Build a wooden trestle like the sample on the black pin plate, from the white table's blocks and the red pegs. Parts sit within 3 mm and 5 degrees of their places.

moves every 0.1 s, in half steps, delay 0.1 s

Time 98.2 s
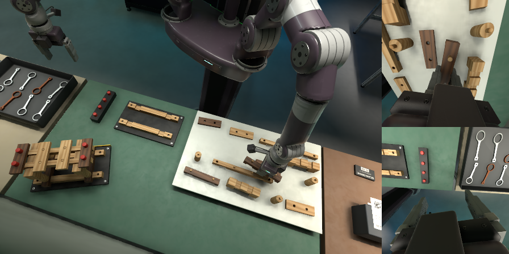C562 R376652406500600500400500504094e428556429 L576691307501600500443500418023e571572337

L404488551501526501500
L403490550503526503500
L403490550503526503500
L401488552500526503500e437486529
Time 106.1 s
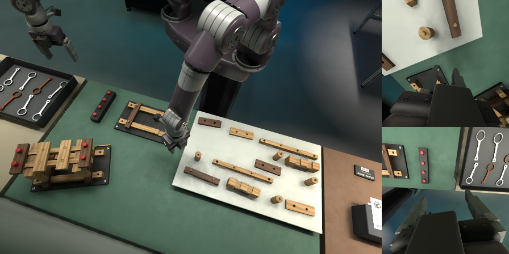C562 R376652406500600500400500504094e428556429 L495687324499600501425500434036e520570350

L574498434499462499500
L571512437499462499500
L564526442500466497500
L555536453501472499500
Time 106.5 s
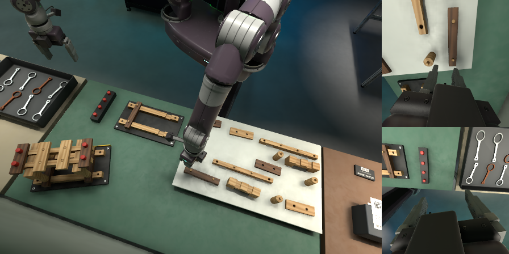C562 R376652406500600500400500504094e428556429 L510687310499600500447500415036e529571342

L542538465500478500500
L530532475499484499500
L519520485499490499500
L511510494
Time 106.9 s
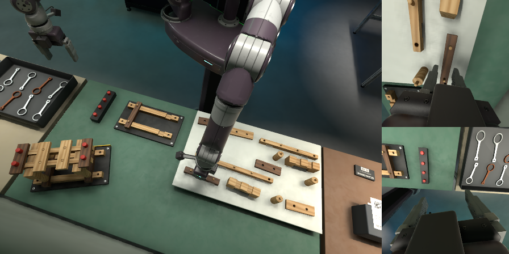C562 R376652406500600500400500504094e428556429 L519695302500600501462501408036e534578335

hold
hold
hold
hold
hold
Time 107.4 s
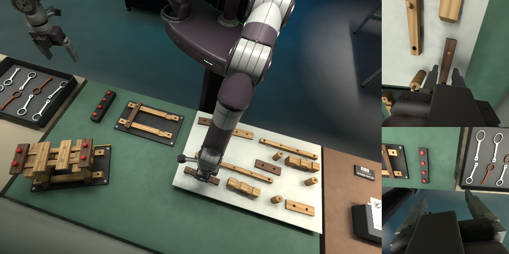C562 R376652406500600500400500504094e428556429 L520696301500600501463501407036e534580334

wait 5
L501508501
L501518501
L501530501
L501538501
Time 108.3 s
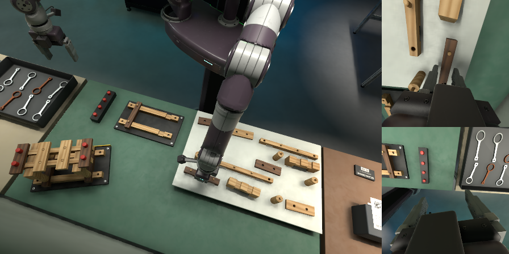C562 R376652406500600500400500504094e428556429 L520698302500600501464501407036e534581334

L501528501
L501512501
hold
L503500503
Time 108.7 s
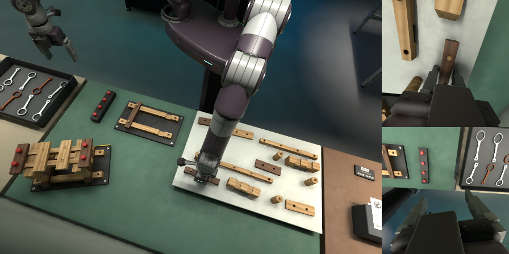C562 R376652406500600500400500504094e428556429 L520704301500600501464501407036e533586332

hold
L501500501499500501480
hold
hold
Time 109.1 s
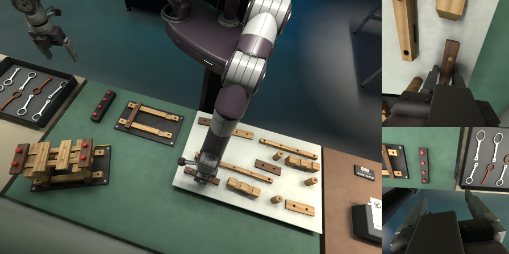C562 R376652406500600500400500504094e428556429 L520705301500600501464500407025e533587332

hold
L501496501
L500484503500502500491
L498468506500504500500
L494454513500508500500
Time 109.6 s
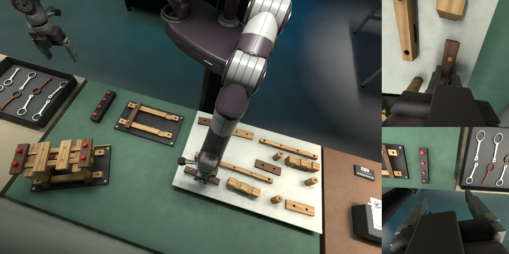C562 R376652406500600500400500504094e428556429 L520704302500600500463500407023e534585333

L490448520500512500500e499458526
L487454521500514500500e496466529
L488466519501514499500
L494482513
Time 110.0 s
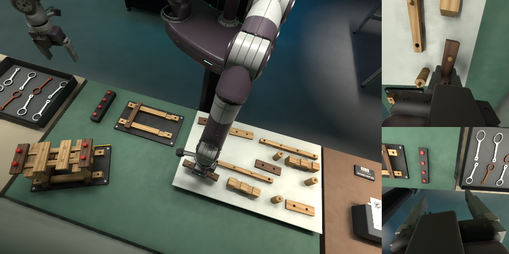C562 R376652406500600500400500504094e428556429 L518695304499600500457499410023e533577338

L499494504500502500500
hold
hold
L499488507500504500500
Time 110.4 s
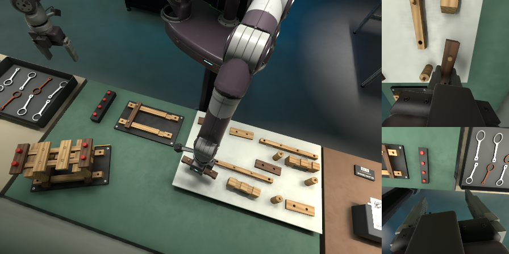C562 R376652406500600500400500504094e428556429 L517692306500600500452500412023e533575339

L491478516500510500500
L482472529500518500500
L476470540500526500500
L470476549500534500500
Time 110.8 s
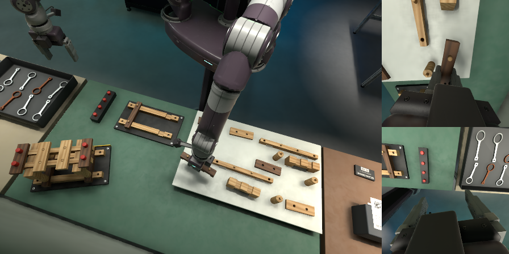C562 R376652406500600500400500504094e428556429 L515688309500600499446500416023e532572342

L466486553501538501500
L465494555501538501500
L465500555501538501500
L465508555501538499500
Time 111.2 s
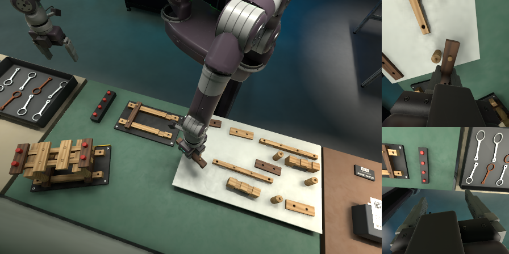C562 R376652406500600500400500504094e428556429 L507685320500600499426499433023e528567349

L465514555500538500500
L465518555501538501500
L465522555501538501500
L465524557501538501500
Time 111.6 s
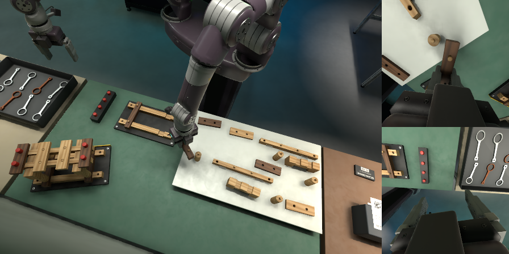C562 R375652406500600500400500504094e428556429 L499688332500600499410500457023e521568355

L465526557501538501500
L465524555501538501500
L465524555501538501500
L465524555500538503500
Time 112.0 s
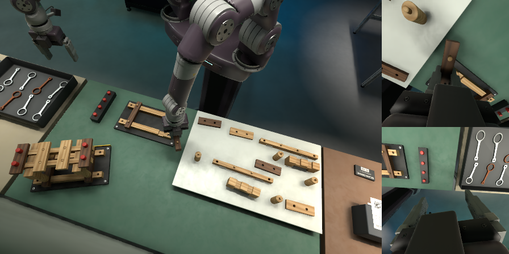C562 R375652406500600500400500504094e428556429 L491693343501600500401501484023e514572360

L467526556500538503500
L469524553500536500500
L470520546500532500500
L475516537501526501500
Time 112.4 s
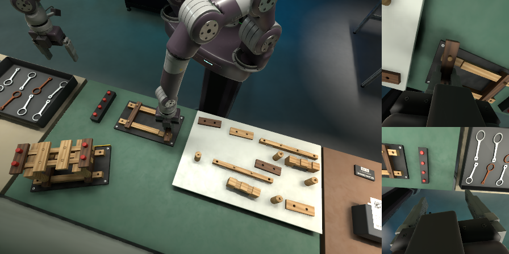C562 R375652406500600500400500504094e428556429 L483699355501600499401501512023e507577367

L482514529503522500500
L490510520501514501500
L495504512500508500500
L500500506500504500500
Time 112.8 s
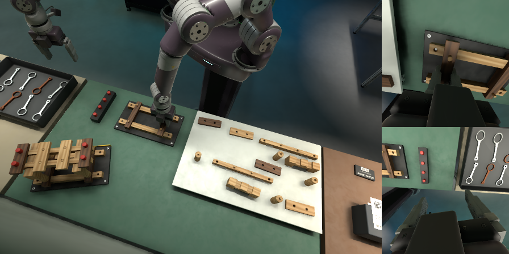C562 R375652406500600500400500504094e428556429 L479702361501600500404501528023e503580371

hold
hold
hold
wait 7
L504504501501500499500
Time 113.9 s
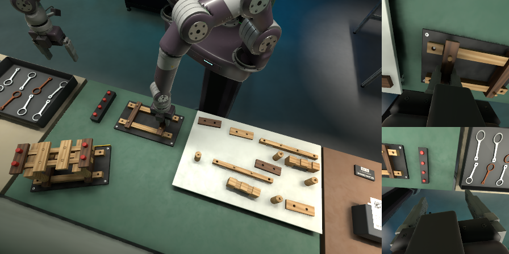C562 R375652406500600500400500504094e428556429 L478702362501600500405501530023e503581372

L503510503
L503514503
L501518501
L503520500
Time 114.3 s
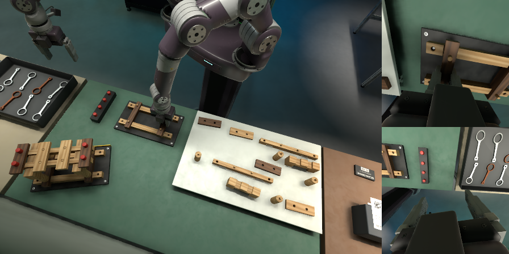C562 R375652406500600500400500504094e428556429 L479705362502600501405501530023e502583371

L503518500
L503514500
L503508500
hold
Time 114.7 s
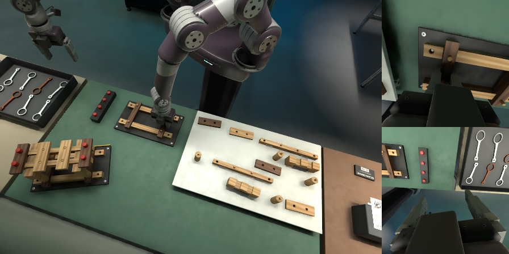C562 R375652406500600500400500504094e428556429 L479709362502600501405501530023e501587371

hold
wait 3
L503500500500500500514
L503500500500500500513
hold
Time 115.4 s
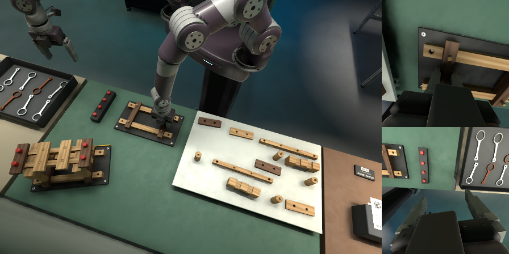C562 R375652406500600500400500504094e428556429 L479709362502600501405501530037e501587371

hold
L501492501
L503480500
L507464498
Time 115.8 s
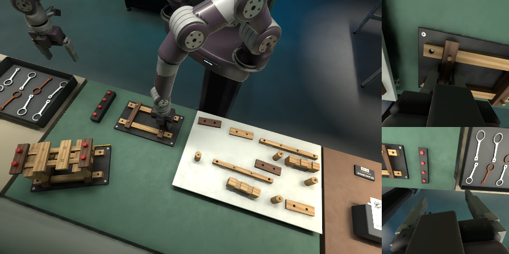C562 R375652406500600500400500504094e428556429 L479709362502600501405501530036e501587371

L517450493
L537450485500500503500
L564464473
L584478462499500501500
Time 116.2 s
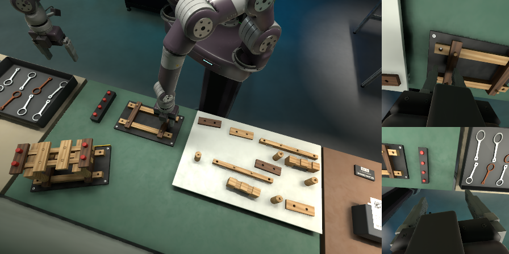C562 R375652406500600500400500504094e428556429 L484699360500600501405500530036e506577370

L597484457
L599486457
L599488457
L602488457
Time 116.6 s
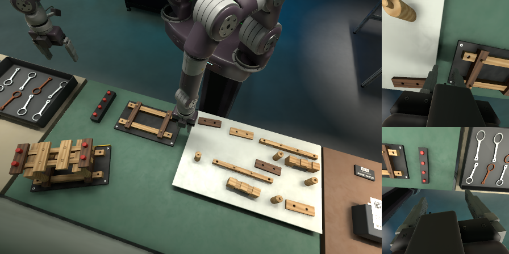C562 R376652406500600500400500504094e428556429 L501696352499600501405499530036e517571363

L602486457
L602486457
L605486457497500497500
L605486457
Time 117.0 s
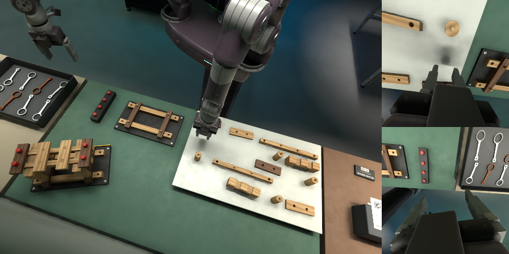C562 R376652406500600500400500504094e428556429 L524692342498600501405498530036e532568356

L604488458
L604486458500500497500
L604486458
L604488458
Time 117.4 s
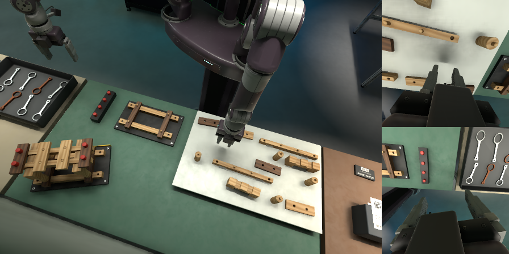C562 R376652406500600500400500504094e428556429 L545689333498600500405498530036e548565350

L605488459
L604488458
L602488457
L602488460
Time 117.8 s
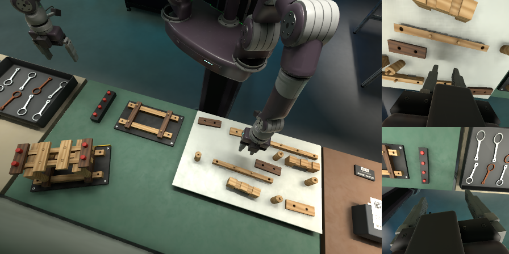C562 R376652406500600500400500504094e428556429 L564687325498600500405498530036e563564347

L602490460
L602492457
L601492458
L602494460
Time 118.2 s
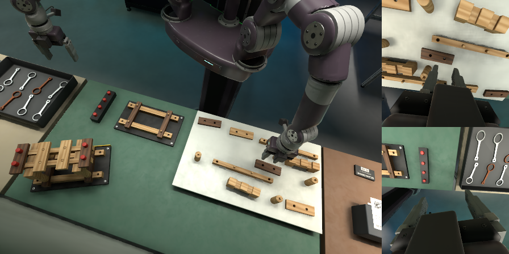C562 R376652406500600500400500504094e428556429 L585685316498600500405498530036e576565345

L601496458
L601498458
L601500458
L595502461
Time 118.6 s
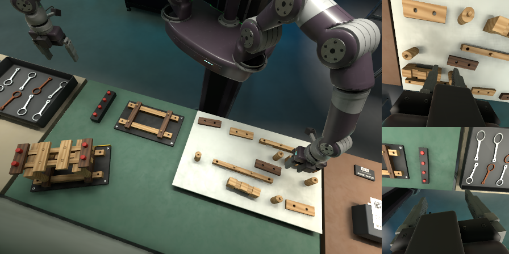C562 R376652406500600500400500504094e428556429 L609684306498600500405498530036e587570342

L588504463
L576504468
L561506476
L543506485
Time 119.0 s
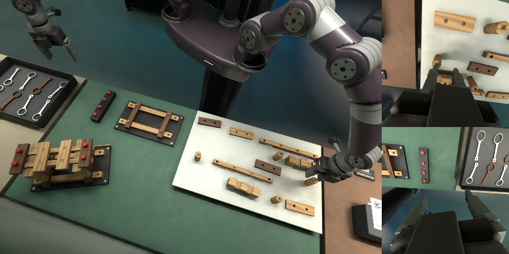C562 R376651406500600500400500504094e428556429 L627685298499600501405498530036e597579338

L528504490
L517502496
hold
L501498501500500500500
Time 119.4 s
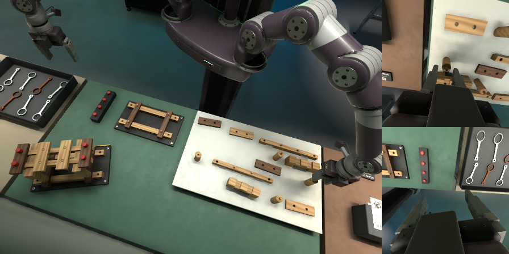C562 R376652405500600500400500504094e428556429 L632686296499600501405499530036e601583337

hold
L500498503
hold
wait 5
L497496503
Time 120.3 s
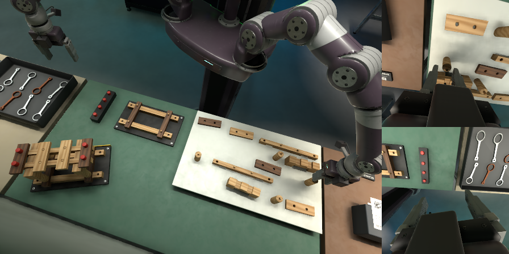C562 R376652406500600500400500504094e428556429 L632686296499600501405499530036e601584337

L496496504
hold
L500498503
hold
hold
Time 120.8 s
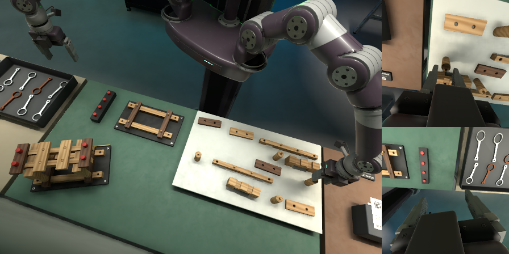C562 R376651406500600500400500504094e428556429 L632686296499600501405499530036e601583337

hold
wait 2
L497510503501500499500
L495522503
Re501500499 L496530502e497528497
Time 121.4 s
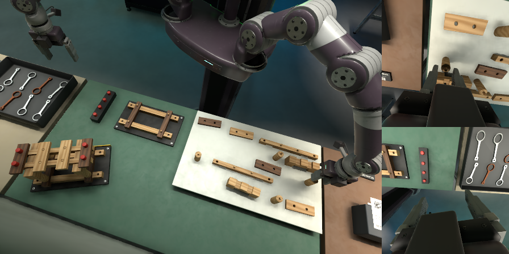C562 R376652406500600500400500504094e428556429 L631688296500600502405499530036e600584337

L499532501499500499500
L500536503
L500534503
L500524503
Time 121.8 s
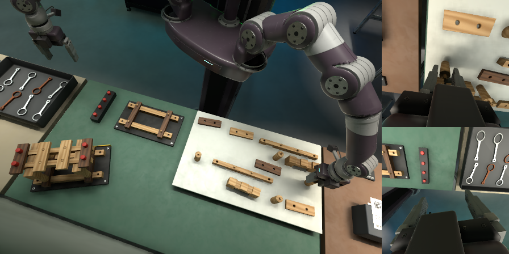C562 R376652406500600500400500504094e428556429 L631696296500600501405500530036e601590336

L501510501
hold
L500498503
L500498503500500500482
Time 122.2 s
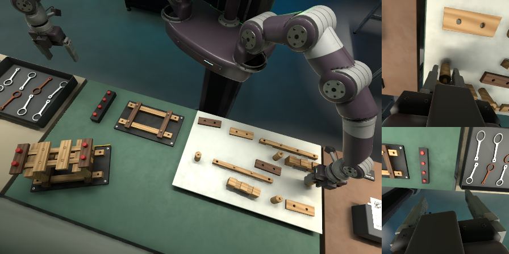C562 R376651406500600500400500504094e428556429 L631698296500600501405500530036e601593336

hold
hold
hold
L497496503500500500492
L491484508
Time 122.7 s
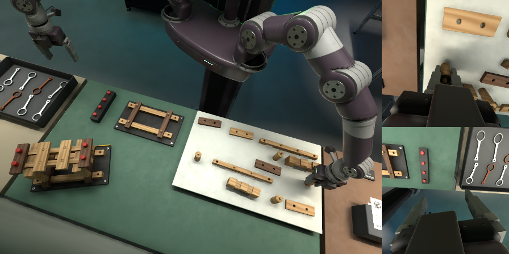C562 R376651406500600500400500504094e428556429 L631698296500600501405500530025e601593336

L479472511
L460468521
L446474527499500501500
L448482529
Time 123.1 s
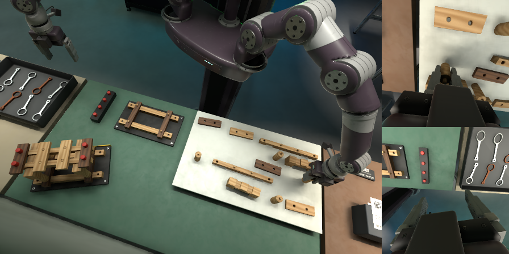C562 R376651406500600500400500504094e428556429 L625693299501600501405500530025e598587337

L458490524
L477496514
L492500506
hold
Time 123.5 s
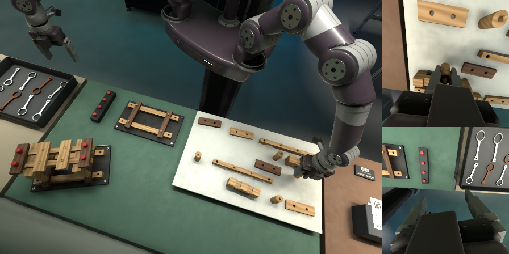C562 R376652406500600500400500504094e428556429 L617692303500600500405500530025e594580339

hold
L491498508
L477496514
L453496526
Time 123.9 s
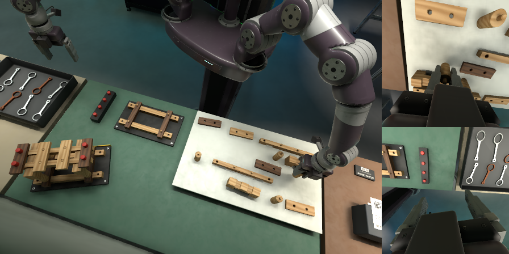C562 R376651406500600500400500504094e428556429 L616692303500600501405499530025e593580339

L433496534
L416494541
L408494547
L404494549
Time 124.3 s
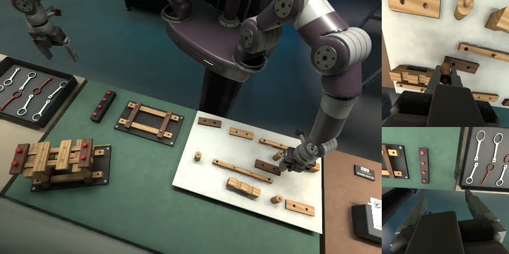C562 R376652406500600500400500504094e428556429 L600691310501600500405500530025e586575341

L404494549
L403494550
L403494550
L404494549e439484518
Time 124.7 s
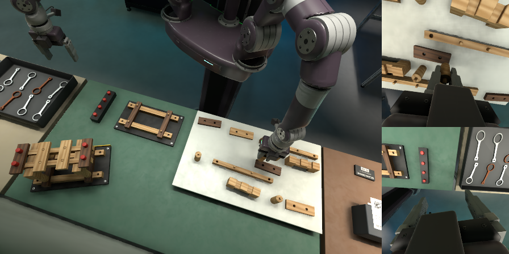C562 R376652406500600500400500504094e428556429 L579690320501600500405501530025e574568344

L404494549e438486522
L402494547
L401492549500500503500
L401492549
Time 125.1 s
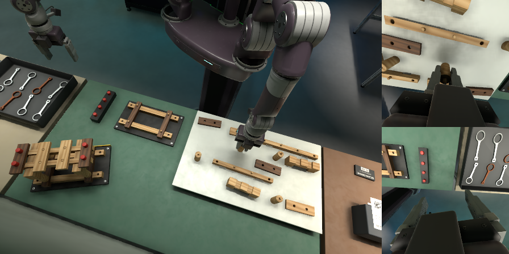C562 R376652406500600500400500504094e428556429 L558689330501600500405501530025e560565348

L403494550
L403494550
L401494549
L401494549
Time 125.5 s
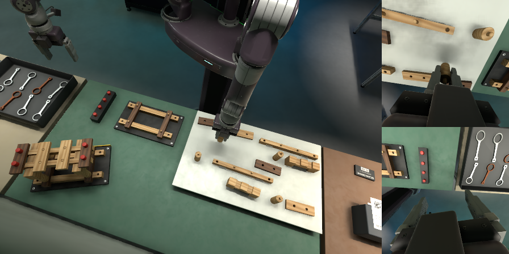C562 R376652406500600500400500504094e428556429 L537688341501600500405501530025e544562353

L403494550
L401494549
L401496552
L401498552
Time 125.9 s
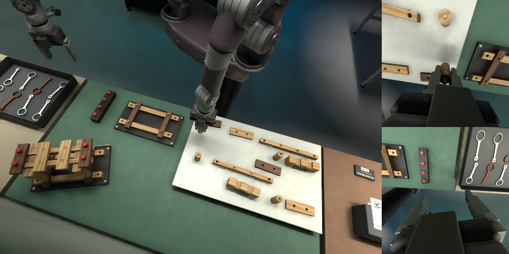C562 R376652406500600500400500504094e428556429 L516687350501600499405502530025e529562361

L401496549502500504500
L403498550
L403500550
L403500550503500503500
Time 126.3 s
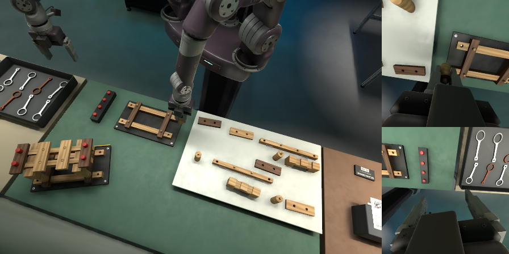C562 R375652406500600500400500504094e428556429 L495687360501600499405501530025e517564371

L403500550
Re500502500 L404504549e460530534
L404506549
L404506549
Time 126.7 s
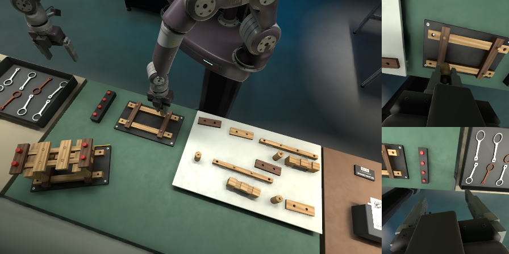C562 R375652406500600500400500504094e428556429 L474688370501600499404501530025e507568378

L405506547
L412508545
L420508542
L436506534501500501500
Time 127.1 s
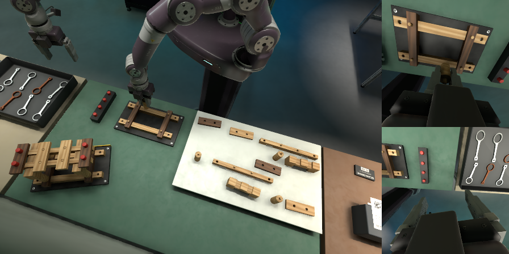C562 R375652406500600500400500504094e428556429 L454690380501600499404501530025e498577385

L451506526
L467504516
L481502510
hold
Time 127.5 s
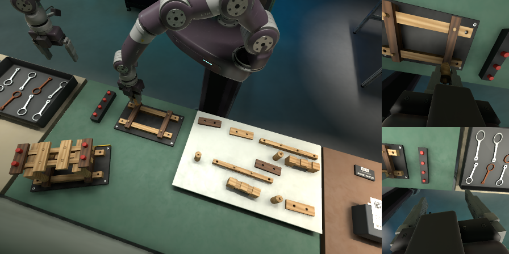C562 R375652406500600500400500504094e428556429 L445691384501600500404501530025e492583388

L499498501
hold
hold
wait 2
L506498500
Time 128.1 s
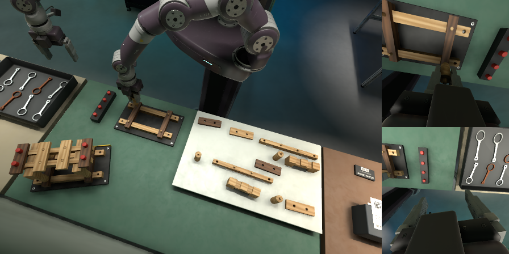C562 R375652406500600500400500504094e428556429 L443691385501600500404501530025e491584388

L507498498
hold
hold
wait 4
L501504499
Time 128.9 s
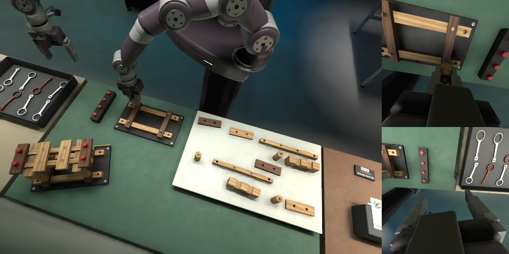C562 R375652406500600500400500504094e428556429 L444691385501600500404501530025e492584388

L501510499
L501514499
L503514500
L503514500
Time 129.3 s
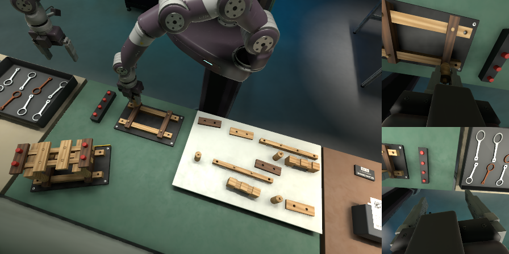C562 R375652406500600500400500504094e428556429 L443693384501600500404501530025e491586388

L503514500
L503510500
L503506500
hold
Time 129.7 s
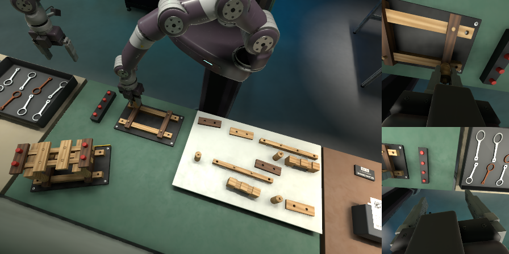C562 R375652406500600500400500504094e428556429 L443697384501600500404501530025e490588388

hold
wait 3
L504502501499500499514
L504502501499500499513
hold
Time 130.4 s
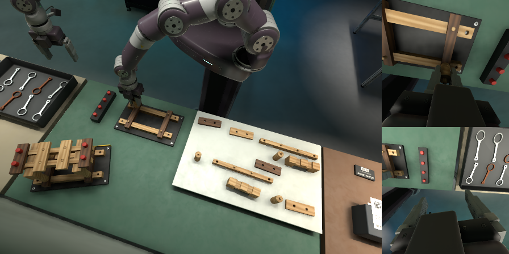C562 R375652406500600500400500504094e428556429 L443697384501600500404501530025e490589388

hold
L503490500
L503480500
L505462497
